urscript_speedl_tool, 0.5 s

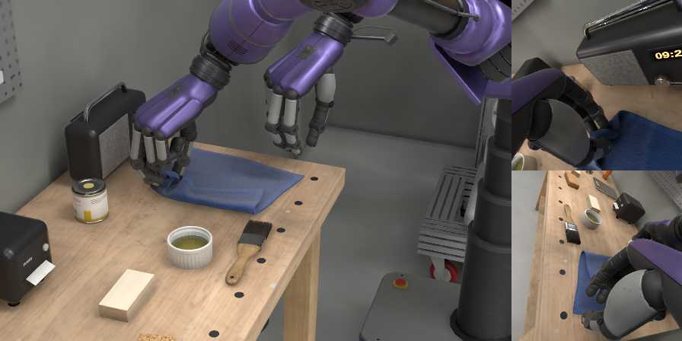R 111 846 1712, 0 100 0, -79 0 -61, 29, tips 26 54 218, 42 110 219, 11 110 220, -17 71 115, -38 68 104. L -199 896 1648, 0 100 0, 91 0 42, 21, tips 27 -58 218, 41 -105 219, 11 -104 219, -17 -70 116, -37 -68 104. Camera 940, 0 48 88, 100 0 0

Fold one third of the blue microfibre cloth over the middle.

speedl(in_tool([0.000, 0.000, 0.000, 0.00, 0.00, 0.00]), a=5) # right
rq_move(210) # right
set_thumb([0.000, 0.000, 0.000]) # right
set_index([0.000, 0.000, 0.000]) # right
set_middle([0.000, 0.000, 0.000]) # right
set_ring([0.000, 0.000, 0.000]) # right
set_little([0.000, 0.000, 0.000]) # right
speedl(in_tool([0.000, 0.000, 0.000, 0.00, 0.00, 0.00]), a=5) # left
rq_move(249) # left
set_thumb([0.000, -0.013, 0.000]) # left
set_index([0.000, 0.017, 0.000]) # left
set_middle([0.000, 0.016, 0.000]) # left
set_ring([0.000, 0.000, 0.000]) # left
set_little([0.000, 0.000, 0.000]) # left
